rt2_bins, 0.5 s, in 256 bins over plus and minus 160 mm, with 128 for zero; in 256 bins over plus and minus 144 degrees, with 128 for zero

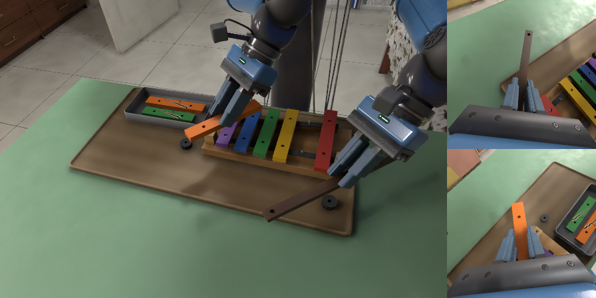R 494 -162 124, 39 -49 -78, -78 -62 0, 25. L 607 48 103, 35 -52 -78, -83 -56 0, 17. Base. Camera 938 -67 515, -67 -15 -73, -14 99 -8

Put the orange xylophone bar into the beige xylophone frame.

0 114 224 120 128 128 155 209 128 128 128 128 128 128 228 128 128 128
